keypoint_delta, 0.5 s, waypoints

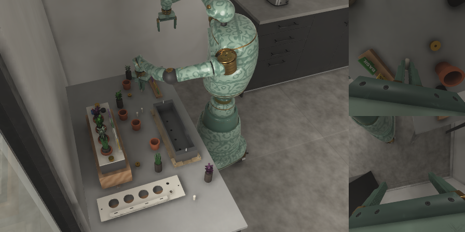R -52 1214 2032, 0 100 0, -95 0 -31, 110. L -212 1390 1582, 0 100 -1, -91 1 41, 11. Base. Camera 1438, 0 72 69, 100 0 0

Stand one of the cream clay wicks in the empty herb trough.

R500500500 L474511443556470601536471610 B500500500
